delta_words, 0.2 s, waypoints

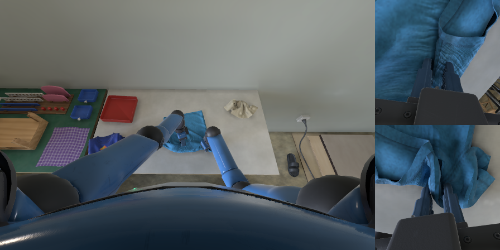R 129 933 326, 0 100 0, 88 0 47, 20. L -30 940 366, 12 94 -32, 31 -34 -89, 20. Base. Camera 965, 0 88 47, 100 0 0

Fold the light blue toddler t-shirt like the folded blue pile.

R left 1 up 1 near 1 close 9 L right 1 up 1 near 3 close 8 B500500500
